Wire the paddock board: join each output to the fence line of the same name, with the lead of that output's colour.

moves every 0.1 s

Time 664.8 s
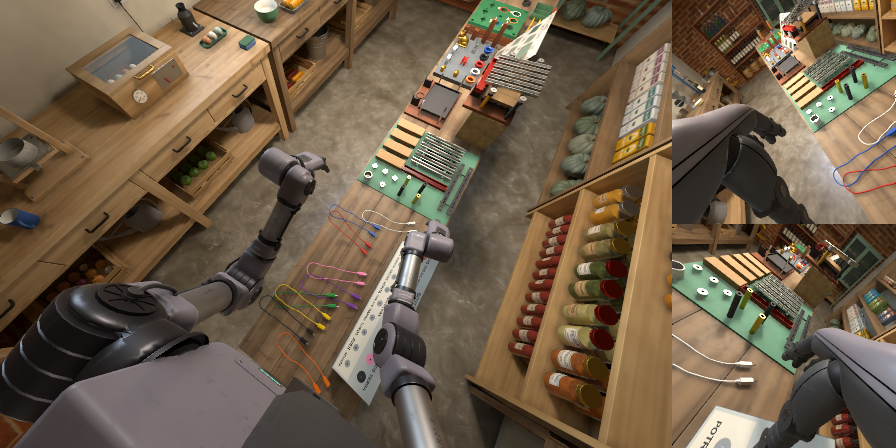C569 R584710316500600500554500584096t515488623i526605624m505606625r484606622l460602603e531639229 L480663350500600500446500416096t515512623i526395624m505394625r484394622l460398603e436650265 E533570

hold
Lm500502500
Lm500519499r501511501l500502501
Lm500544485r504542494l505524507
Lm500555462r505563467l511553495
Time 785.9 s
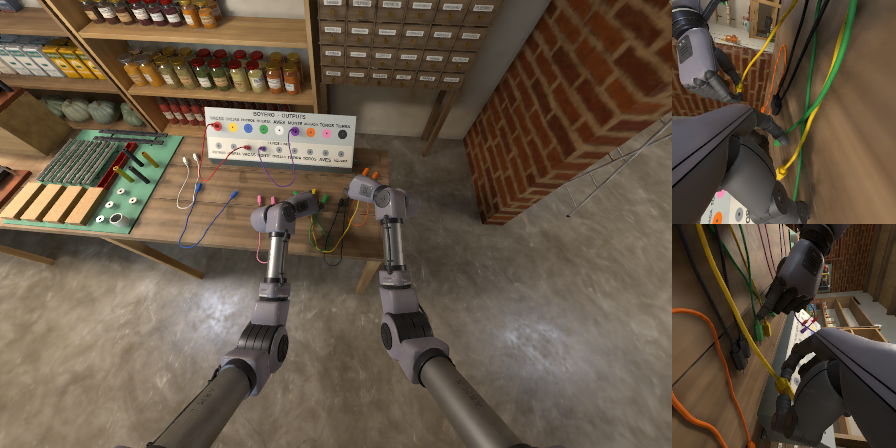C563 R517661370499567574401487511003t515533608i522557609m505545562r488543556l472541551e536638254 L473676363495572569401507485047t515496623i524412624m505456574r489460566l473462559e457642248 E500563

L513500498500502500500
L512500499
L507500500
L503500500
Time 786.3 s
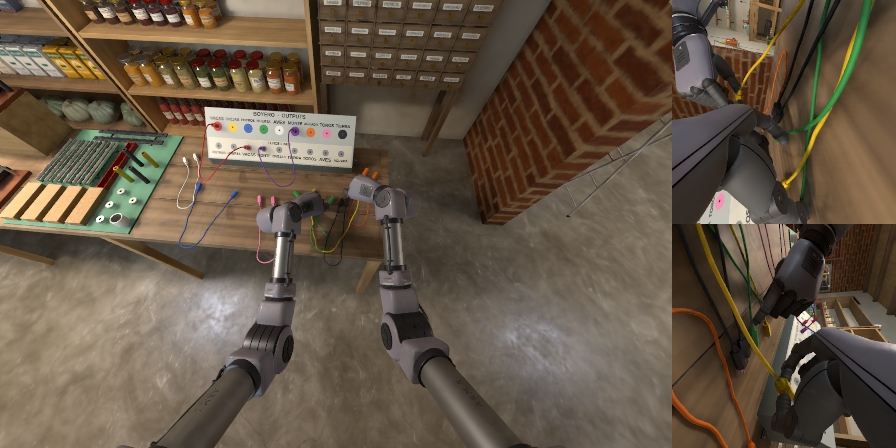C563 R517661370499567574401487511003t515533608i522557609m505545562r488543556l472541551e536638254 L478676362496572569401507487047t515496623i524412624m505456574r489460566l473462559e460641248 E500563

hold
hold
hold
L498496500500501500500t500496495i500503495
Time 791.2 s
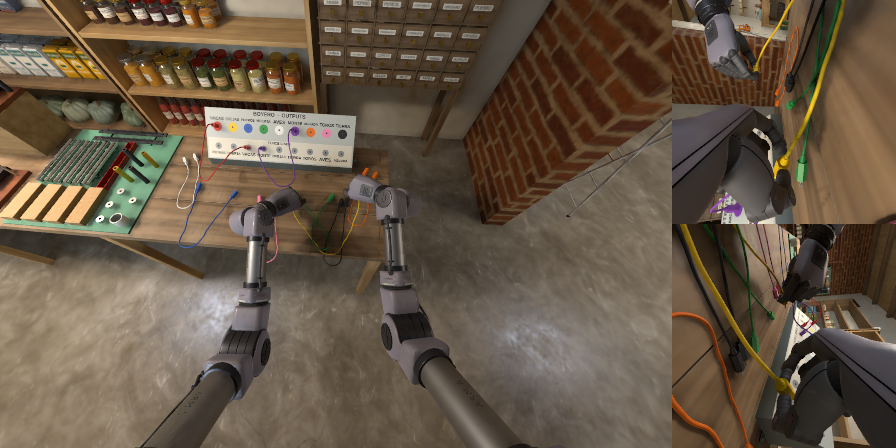C563 R516660368497567574401487508002t514534608i522557609m505545562r488543556l472541551e536638254 L457669363493567574404514478001t515466608i522443609m505456563r488459557l472461551e446645246 E500563

R495485486500493500500 L480481485l500499499
R493483483500492500500 L486474485500501500500r500498499
R493482483500491500500t503509496i499491495 L495469487500504500500t502491496i499509495
R493483483499491500500t503511495i499490494 L501467490500506500500t503489495i499510494
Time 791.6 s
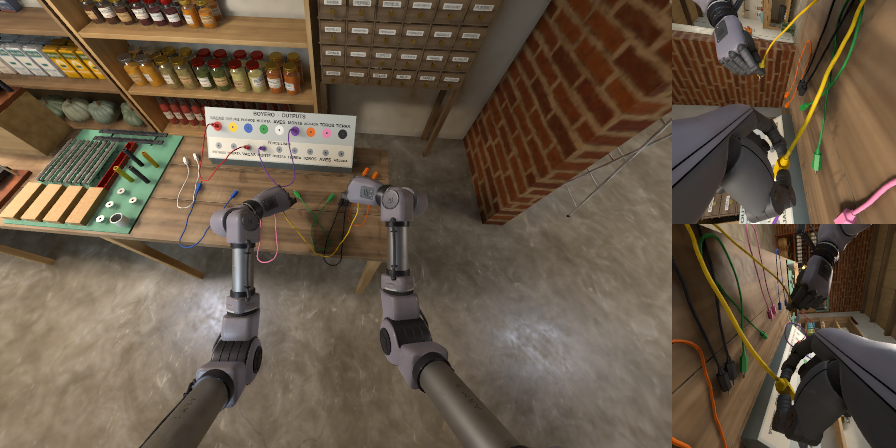C563 R513652361489567574401487497002t514534608i522557609m505545562r488543556l472541551e535639251 L453658357495567574403514480002t515466608i522443609m505455563r488457555l472460551e442647242 E500563

R495486487499493500500t504513494i499488492 L503470492500506500500t503487494i499512493
R496489490500495500500t504515493i499486491 L503475494500505500500t503485493i499514491
R498495495500497500500t504513494i499487491 L502487496t503486494i499513492
Rt503508497i499491494l500500499 Lt503491496i499509495m500499499l500499499
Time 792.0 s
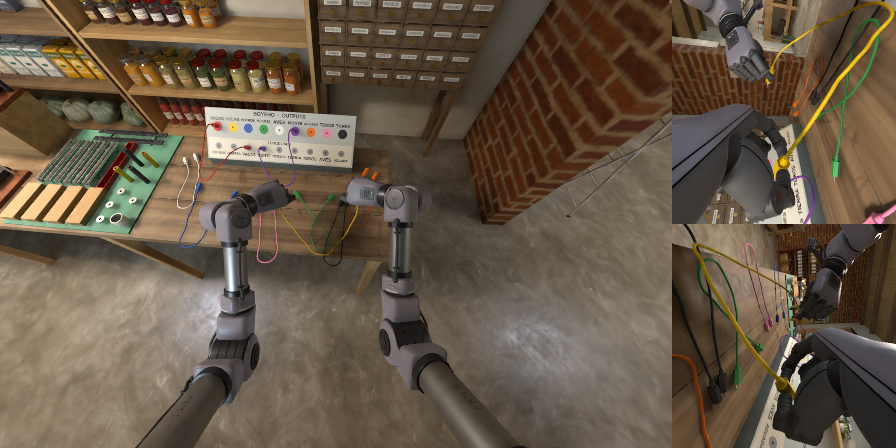C563 R511649357484567573401487490001t514535607i522557609m505545562r488543556l472541551e535639251 L454649355499567574402514486002t514465608i522443609m505455563r488457555l472460551e440646243 E500563

Rt503506498i499492495 L500500500t503493497i499508496
R500500500
Rl500499500 Ll500500501
hold
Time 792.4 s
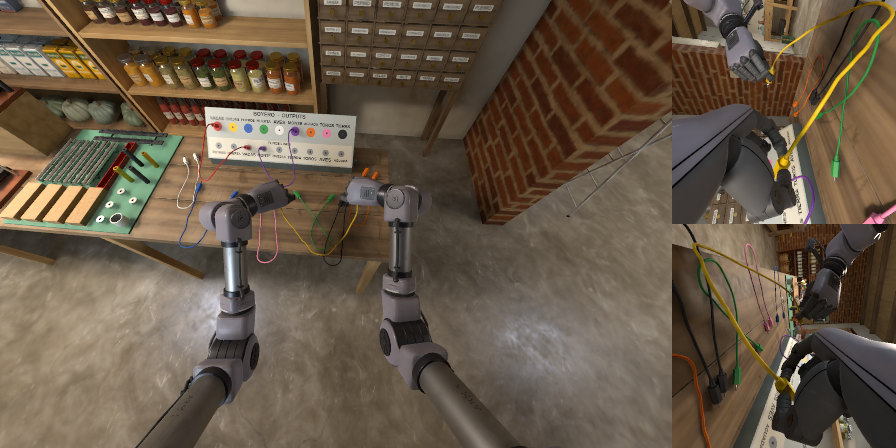C563 R511649357484567573401487490002t515534608i522557609m505545562r488543556l472540550e535639251 L454649355499567574402514486002t515466608i522443609m505454562r488457555l472459550e440646243 E500563

R500498499498501501500 L500498500498500499500
R499495496494503503500 L501494499495499497500
R497492494491504505500 L502491499492498495500
R497490493489505506500 L502488499489497493500
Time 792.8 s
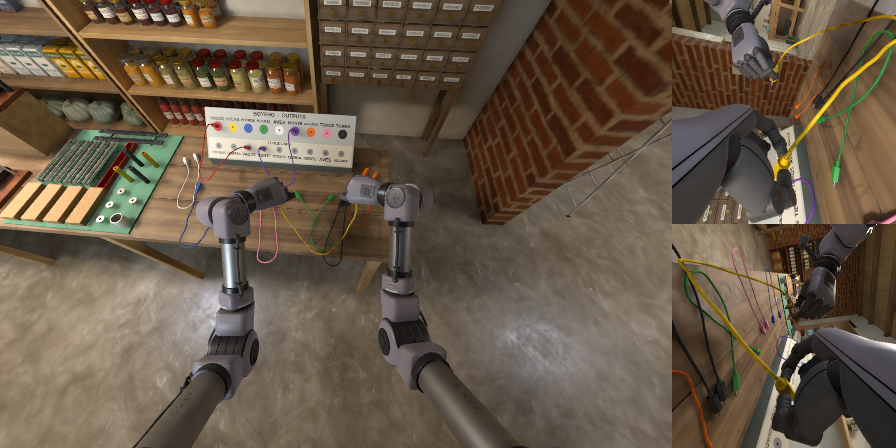C563 R511647355483573567402481496002t515534608i522557609m505545562r488543556l472540550e534639251 L454647354501573568403518482002t515466608i522443609m505454562r488457555l472459551e440645246 E500563

R497488491486507507500 L502487498487497491500
R496487490485507508500 L502486498486496490500
R496487490484507508500 L503486498486496490500
R497487490484507508500 L503485498486496490500
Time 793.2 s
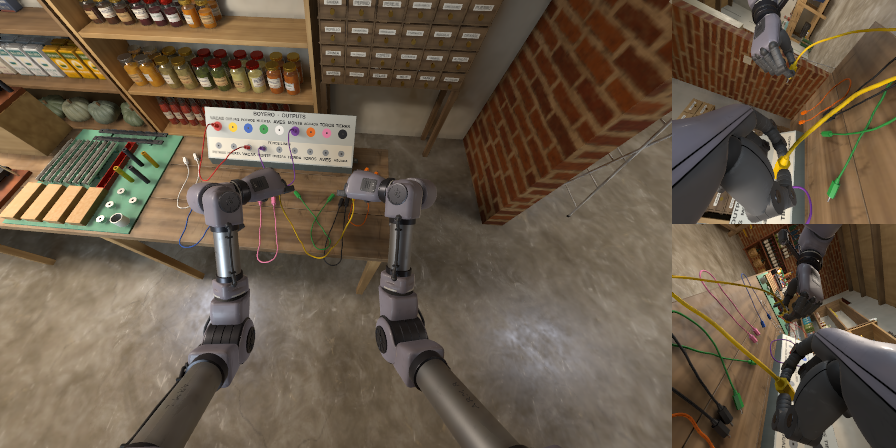C563 R509642350481584551405471512002t515534608i522557609m505545562r488543556l472540550e533638253 L456641353509585552408527472002t515466608i522443609m505454562r488457555l472459551e438642252 E500563

R497487491485507508500t503509496i499490494l500500501 L502486498486497491500
R497488490484508508500t502507497i499492495 L502486498485497491500
R497488490484508508500 L502486498485496490500
R497487490484507508500t502508497i499491494 L503486498486496490500
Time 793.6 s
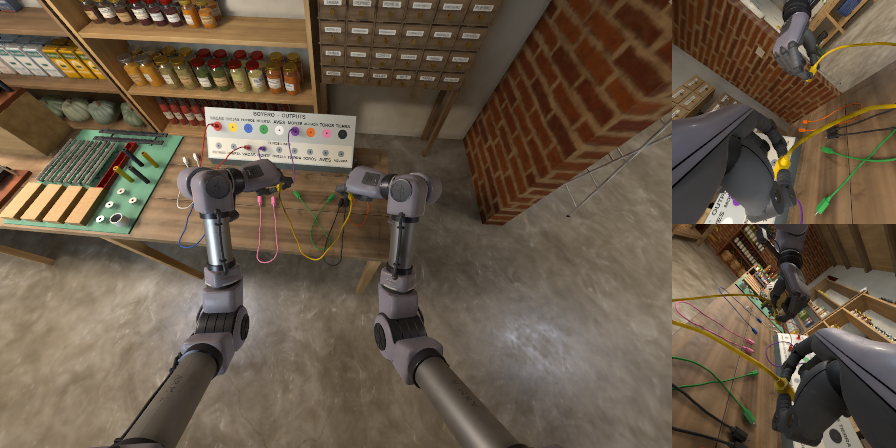C563 R508637345475591533412464530002t515534608i522557609m505545562r488543556l472540551e532636254 L457635351519592533414532460002t515466608i522443609m505454562r488457555l472459551e435637257 E500563

R497488490485507508500t503507497i500492495 L502487498486497490500
R498488490485507508500 L502487498486497490500
R497489490484507508500 L502487498486496491500
R498488490484507508500t502507498 L502487497486496491500
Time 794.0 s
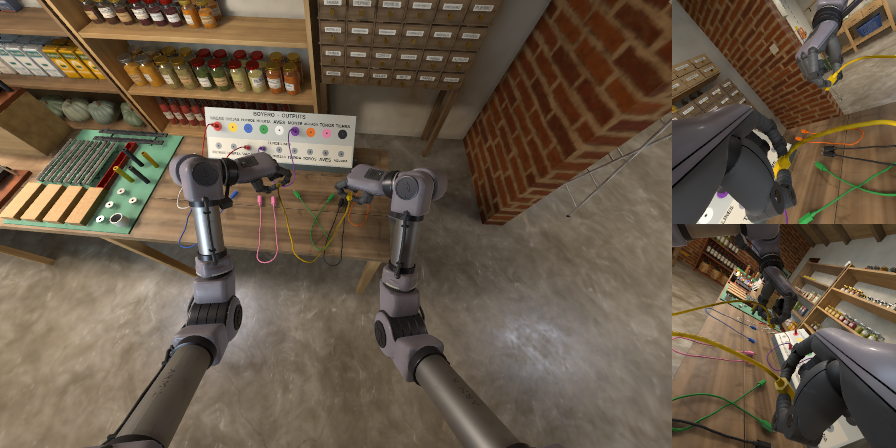C563 R506631340466593514420463548002t515534608i522557609m505545562r488543556l472540551e532636255 L459630349531594515421534449002t515466608i522443609m505454562r488457555l472459551e431633262 E500563

R498489491486506507500t502508497i499491495 L502488498487497491500
R498492492488505506500i499492495 L502490498489497492500
R498493493490505505500 L501492499491497494500
R499494495492504504500 L501494499493498495500
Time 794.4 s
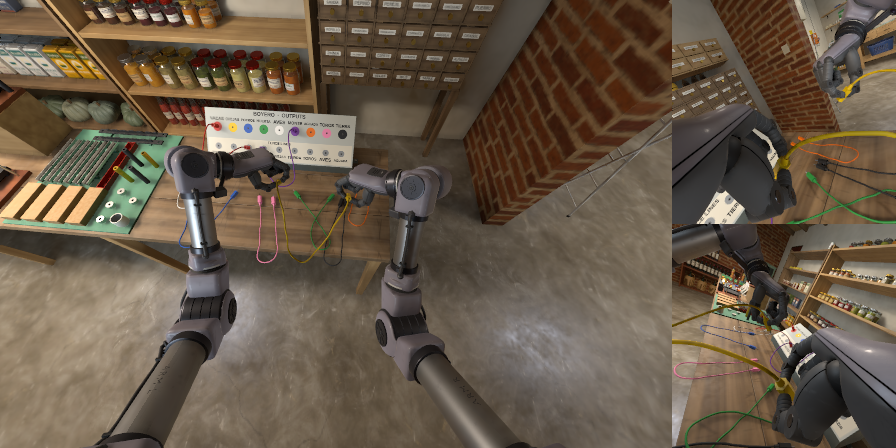C563 R505628336459591502428466560002t515534608i522557609m505545562r488543556l472540551e532635256 L460626348540591502427533440002t515466608i522443609m505454562r488457555l472459551e429630265 E500563

R499496497495502503500 L501496499495499496500
R500499499498501501500
R500500499
L500500500
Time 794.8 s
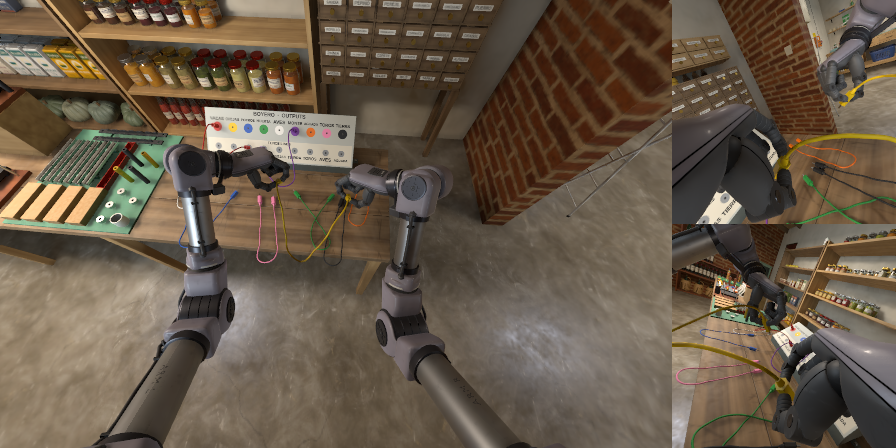C563 R505627335457590500429467562002t515534608i522557609m505545562r488543556l472540551e533635256 L460625348543590499428533439002t515466608i522443609m505454562r488457555l472459551e428630265 E500563

hold
hold
hold
B502502500
B506508499
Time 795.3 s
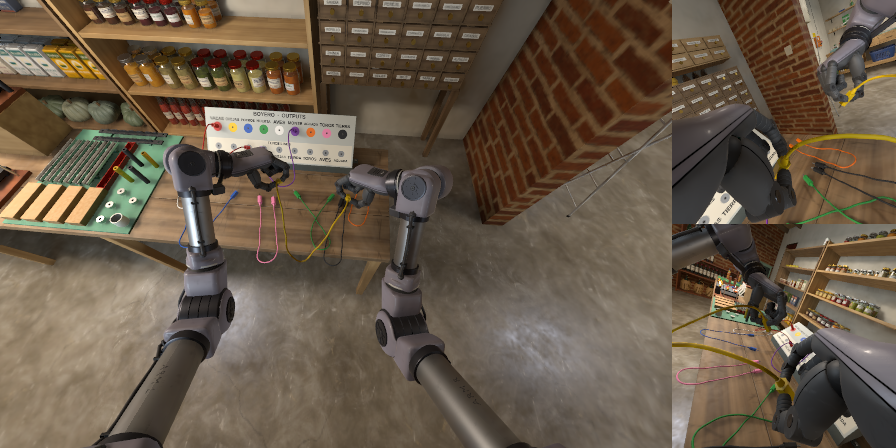C563 R505627335457590500429467562002t515534608i522557609m505545562r488543556l472540551e532635256 L460625348543590499428533439002t515466608i522443609m505454562r488457555l472459551e428630266 E500563

B511516497
B517525495
B522532494
B527539493
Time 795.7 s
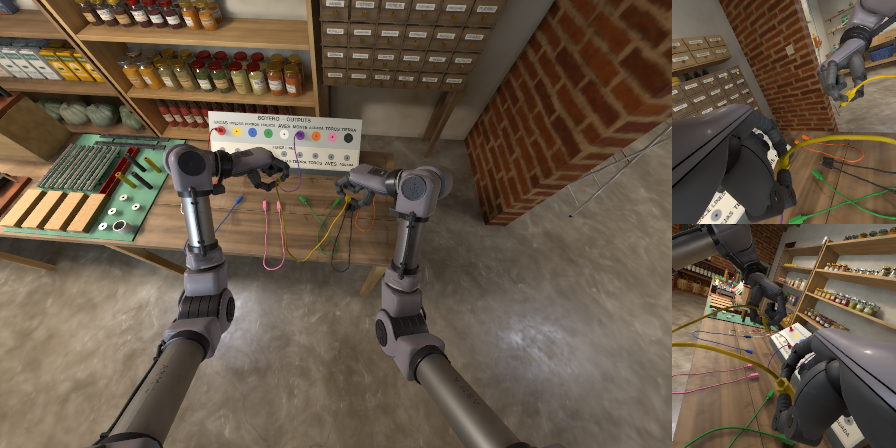C563 R505627335457590500429467562002t515534608i522557609m505545562r488543556l472540551e532635256 L460625348543590499428533439002t515466608i522443609m505454562r488457555l472459551e428630266 E500563

B531544492
B535550490
B537553490
B539554490
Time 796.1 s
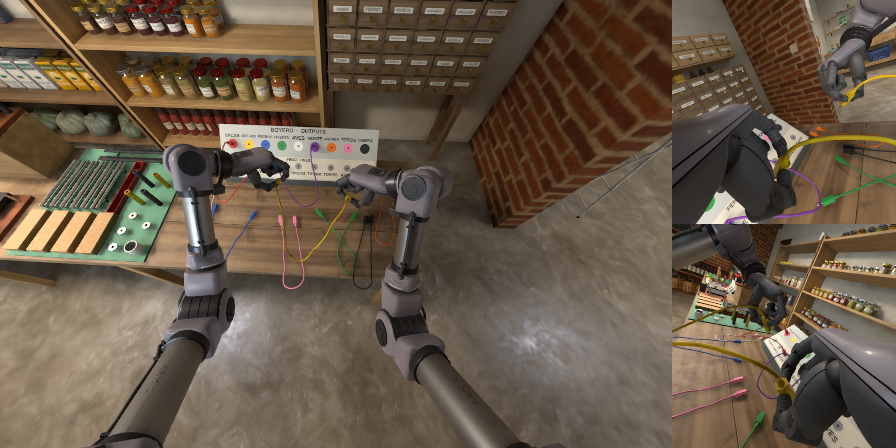C563 R505627335457590500429467562002t515534608i522557609m505545562r488543556l472540551e533635256 L460625348543590499428533439002t515466608i522443609m505454562r488457555l472459551e428630265 E500563

B540556489
B539555489
B538554490
B535551491
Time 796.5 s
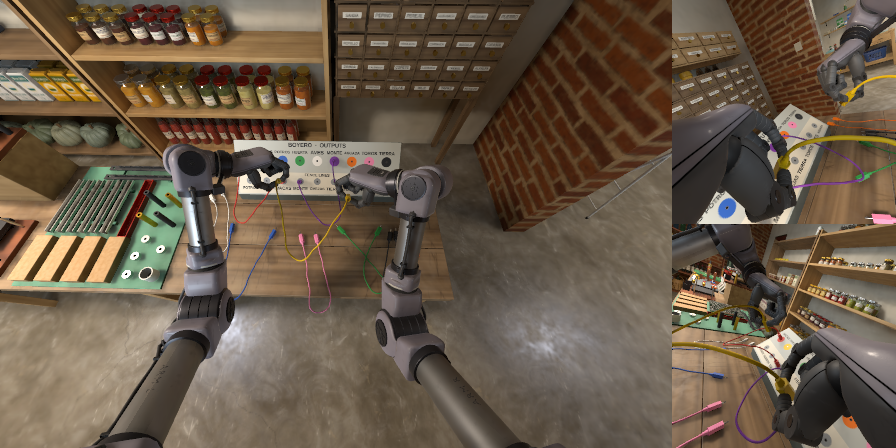C563 R505627335457590500429467562002t515534608i522557609m505545562r488543556l472540551e533635256 L460625348543590499428533439002t515466608i522443609m505454562r488457555l472459551e428630265 E500563

B533547491
B529541492
B525536493
B520528495
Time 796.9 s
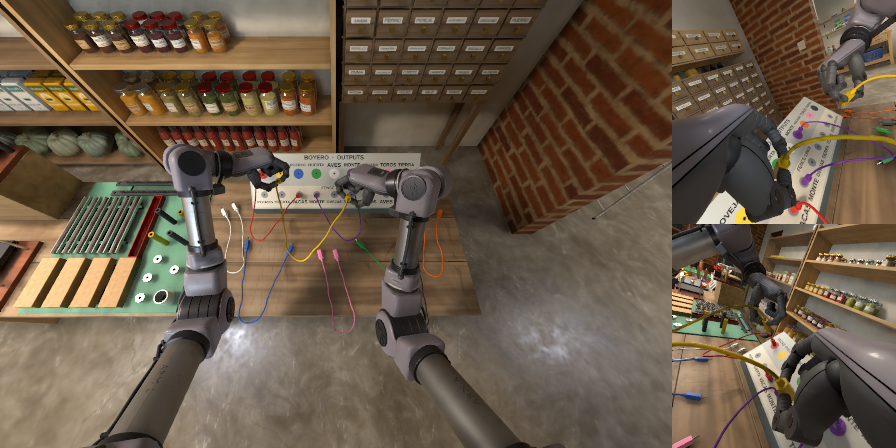C563 R505627336457590500429467562002t515534608i522557609m505545562r488543556l472540551e533635256 L460625348543590499428533439002t515466608i522443609m505454562r488457555l472459551e428630265 E500563

B515521496
B509513498
hold
Rt503507498
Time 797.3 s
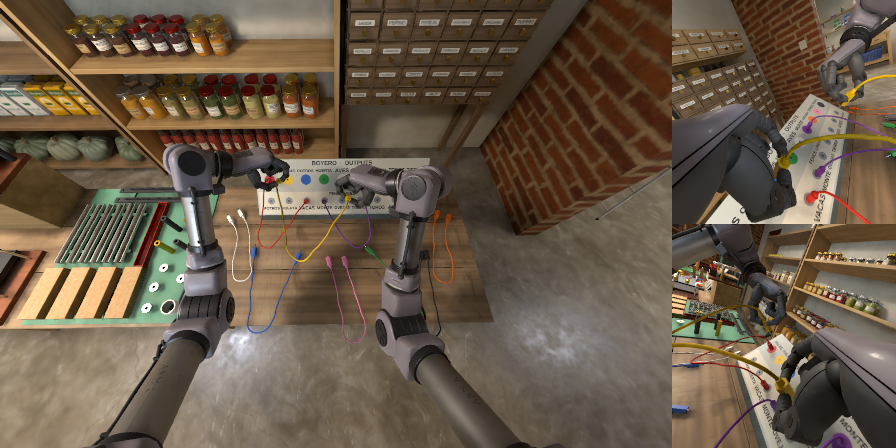C563 R505627336457590500429467562002t515534608i522557609m505545562r488543556l472540551e533635256 L460625348543590499428533439002t515466608i522443609m505454562r488457555l472459551e428630265 E500563

hold
hold
hold
hold
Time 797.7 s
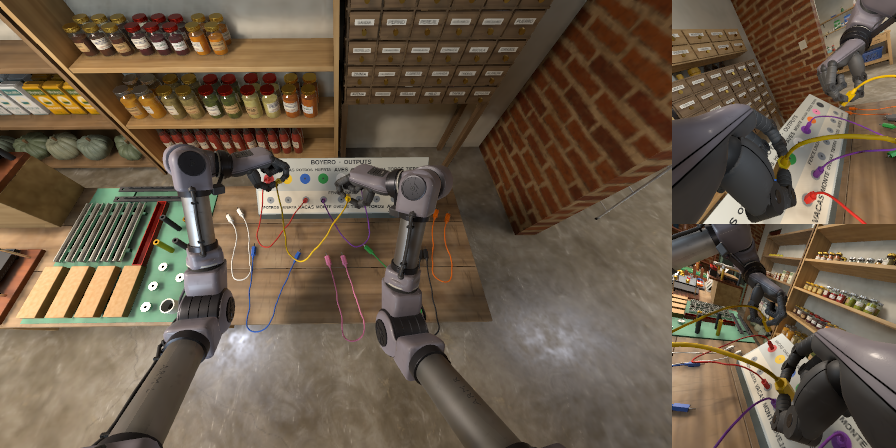C563 R505627335457590500429467562002t515534608i522557609m505545562r488543556l472540551e533635256 L460625348543590499428533439002t515466608i522443609m505454562r488457555l472459551e428630265 E500563

hold
hold
R495511509501500500500 L498508507
R492523518502500499500 L497517514501500500500
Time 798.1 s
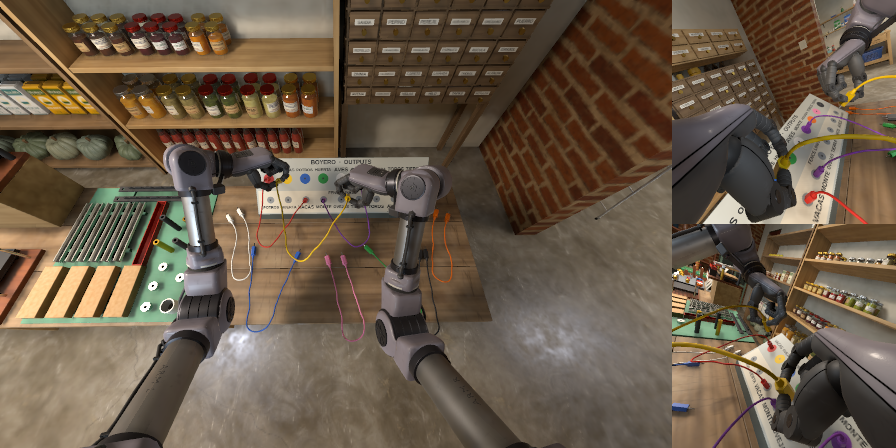C563 R504629337457590500429466562002t515534608i522557609m505545562r488543556l472540551e532635256 L460626349543590499428533439002t515466608i522443609m505454562r488457555l472459551e428629266 E500563

R492530524502500499500 L495525521502500499500
R494532526502500499500t502510496i499490494 L495529525502500499500t502491496i499510494m500501501
R497533524t503512495i499488492 L496527523t503489495i499512492
R499532521t503514494i499487491 L498522519t503487494i499514491
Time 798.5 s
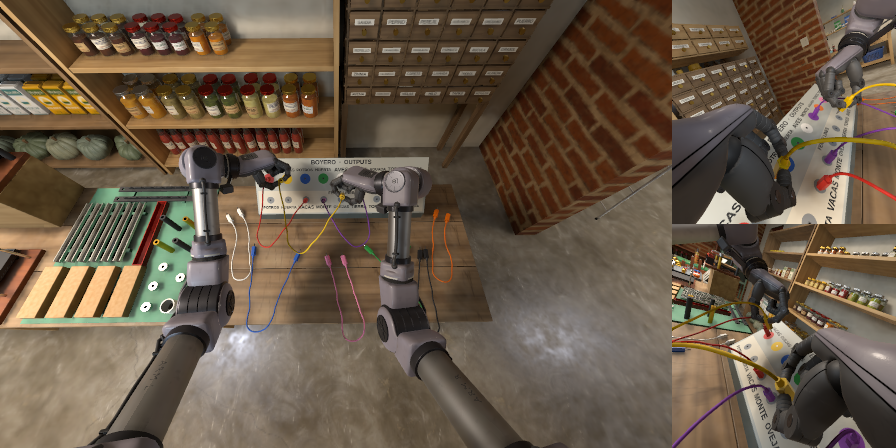C563 R501642347458591501428466561002t515534608i522557608m505545562r488543556l472540551e534634258 L458637358544590500429535440002t515466608i522443609m505455563r488457555l472459551e429626269 E500563

R500529514501501500500t504515493i499485490 L499517515t503485493i499515490
R500526507t504517492i499484489 L500513512t504483491i499517488
R500524502i499483488 L499508506t504482491
R500519500t504515493i499486492l500500499 Lt504486494i499514491m500500499l500500499
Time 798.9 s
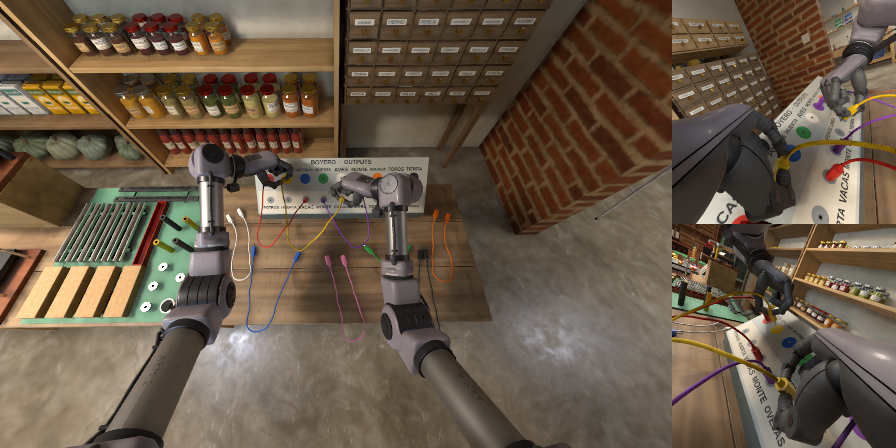C563 R501654351458591502429466561001t514535607i522557608m505545562r488543556l472540551e536634258 L458643363544590501429535440002t514466608i522443609m505455563r488457555l472459551e430623272 E500563

R500511499t503510496i499490495m500501499r500501499l500501499 L500500500t503491496i499510494m500499499
Rt503508497i499492496 Lt503493497i499508495
R500501500i499491496
Rm500499501r500499501
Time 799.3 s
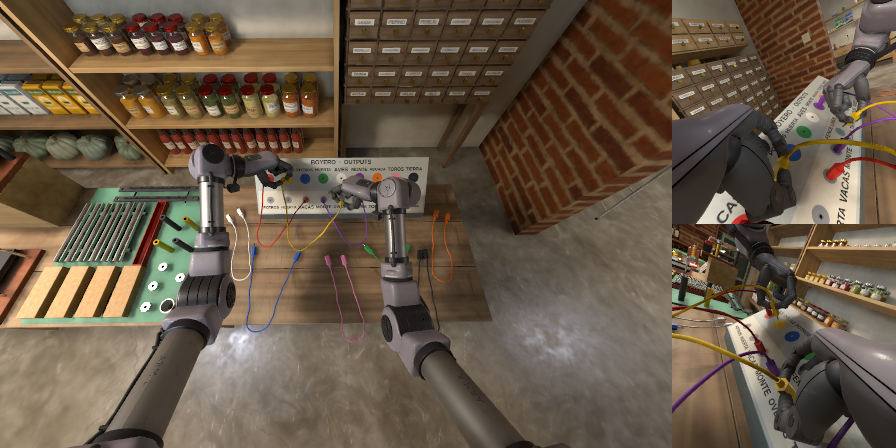C563 R501657351458591503429466561002t513535608i522557609m505546562r488544555l472541550e536635258 L458643363544590501429535439003t515466608i522443609m505454562r488457555l472459550e430623272 E500563

hold
hold
hold
hold
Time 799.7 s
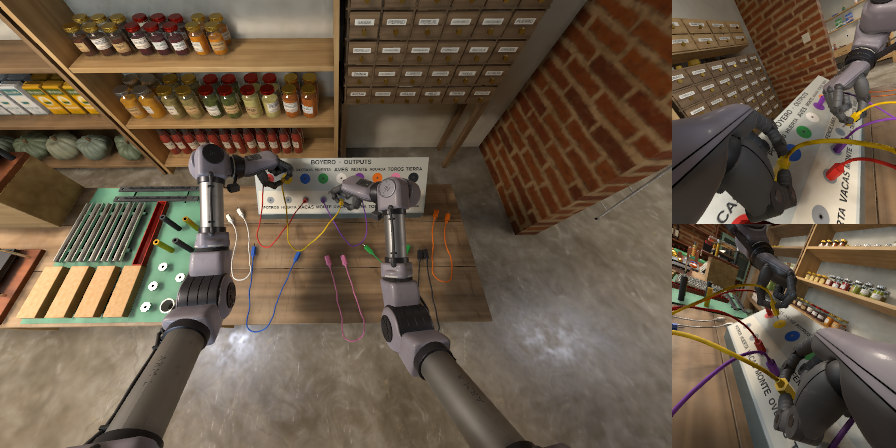C563 R501657351459591503429466562001t513535608i522557610m505545563r488543556l472541550e536635258 L458643363544590501429535439003t515466608i522443609m505454562r488457555l472459550e430623272 E500563

hold
hold
hold
hold
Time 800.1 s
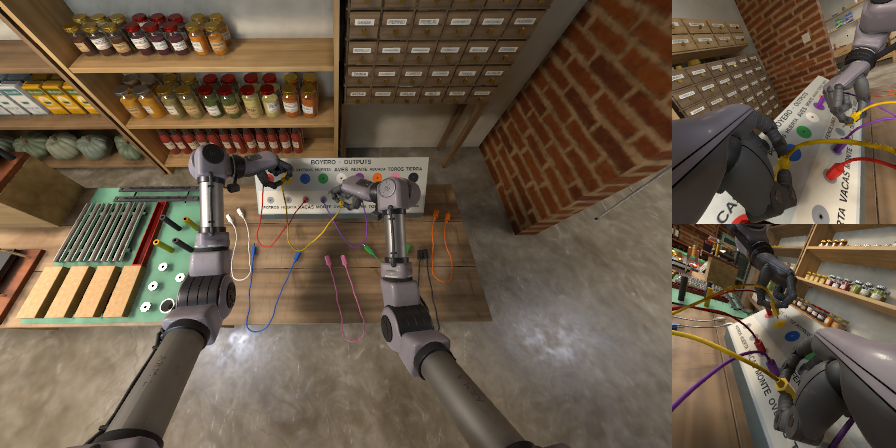C563 R501657351458591503429466562001t513535608i522557610m505545563r488543556l472541550e536635258 L458643363544590501429535439003t515466608i522443609m505454562r488457555l472459550e430623272 E500563

hold
hold
R499503502498501499500 L500502503499500499500
R499506504497502498500 L499505506498500499500
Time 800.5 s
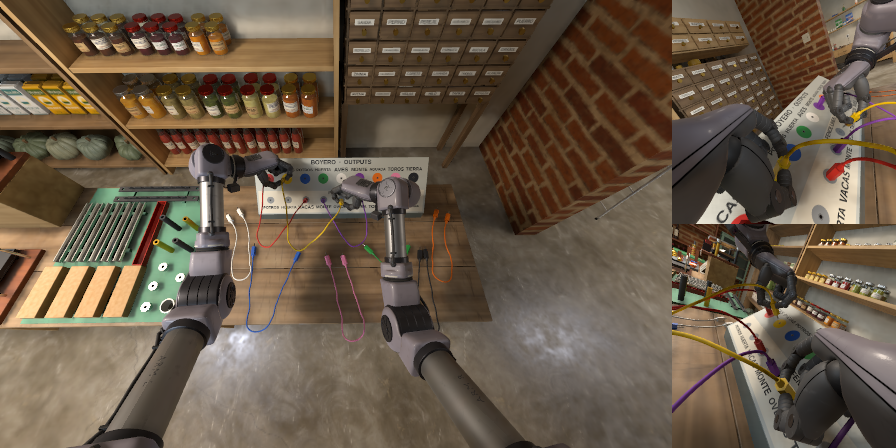C563 R501657351459591502429467562001t513535608i522557610m505545563r488543556l472541550e535634258 L458644364544590500429535439003t515466608i522443609m505454562r488457555l472459550e430622272 E500563

R499506506 L499505507
R500505506t504511495i499488493l500499501 L500504505t501491496i499509495m500501501l500500501
R501504505t504513494i499486492 L501504504
R501503505t504515492i499485490 L501504504
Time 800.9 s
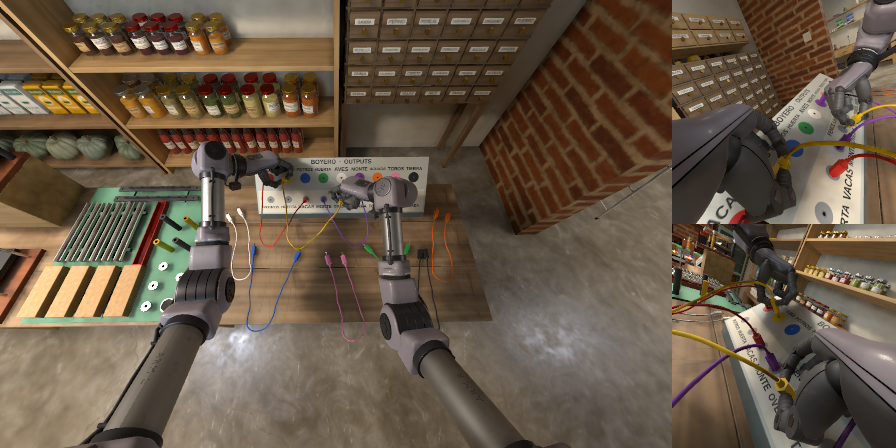C563 R501660353461592502430468564001t513535608i522557610m505545563r488543556l472540551e535634259 L458646366544590499429535439002t515466608i522443609m505455563r488457555l472459551e430620275 E500563

R501502506501500500500t505517491i499483489 L500503504501500501500
R502501506502501499500t505519490i498482487 L500501504503499502500
R502501506502501498500t506520490i499481487 L500502504503499501500t502490496i499510495
R502500507502501499500 L500503504503499501500t503488495i499512494
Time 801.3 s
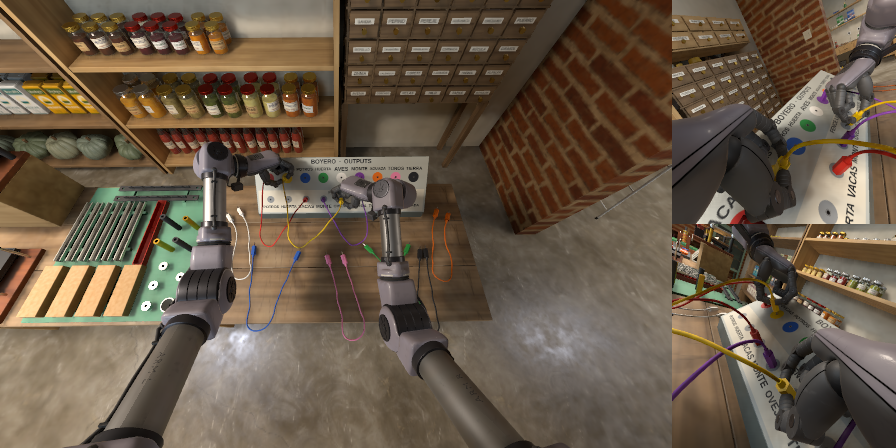C563 R501661354463593507430468564000t512536607i522556610m505545563r488543556l472540551e534634258 L458647367543590502429535439002t515466608i522443609m505455563r488457555l472459551e431620275 E500563

R501500507501500500500 L500503504t503486493i499514492
R501501507 L500504504t503484492i499515490
L500503505t503482491i499517489
Lt504480490i499519487
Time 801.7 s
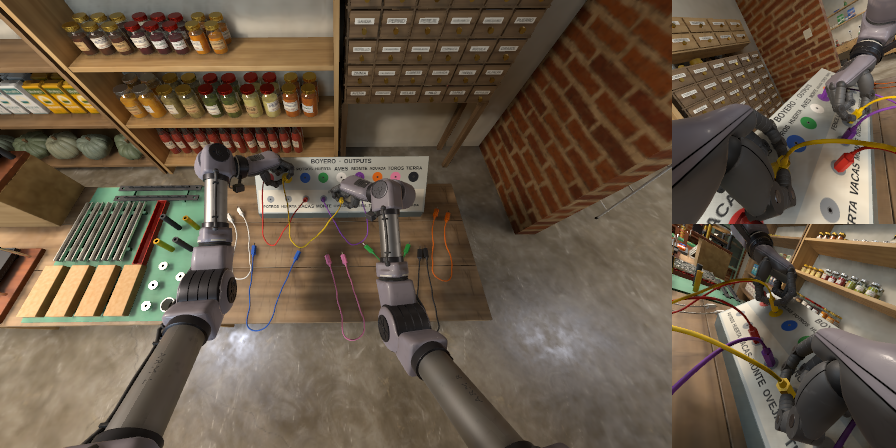C563 R501661355464593509431467564000t512535607i522556610m505545563r488543556l472540551e534634258 L457648368542591504429536439002t515466607i522443609m505455563r488457555l472459551e431620275 E500563

L500500503
hold
hold
hold
